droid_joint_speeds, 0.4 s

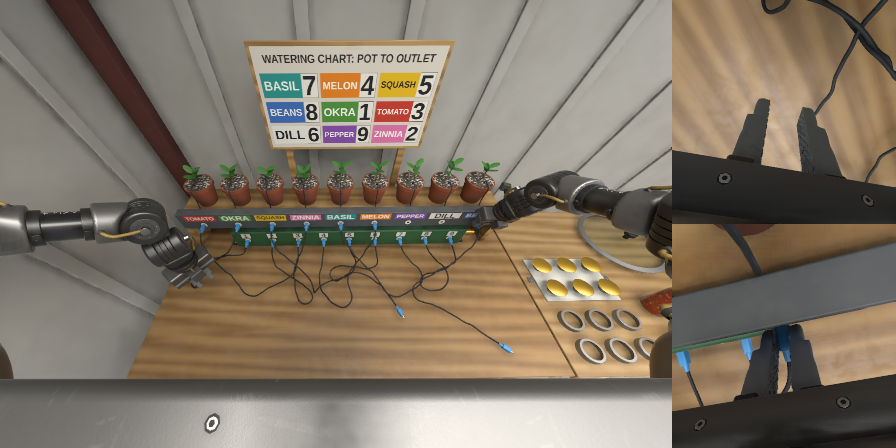R joints 80 52 -113 67 -38 -1 -72, 625 -517 146, 38 1 -92, 2 -100 0, 12. L joints 82 57 -116 111 -62 -21 13, 414 408 134, 7 8 -99, 78 -63 0, 27. Torso joints 912. Base. Head 0 52. Camera 118 1 781, 62 0 -78, 0 -100 0

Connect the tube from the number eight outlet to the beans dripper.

[0.02, 0.12, 0.01, 0.20, 0.00, -0.10, 0.02, 1.00, 0.01, 0.01, 0.00, 0.03, -0.01, -0.01, 0.02, 0.76, 0.000, 0.001, 0.000, 0.006, 0.00, 0.00]
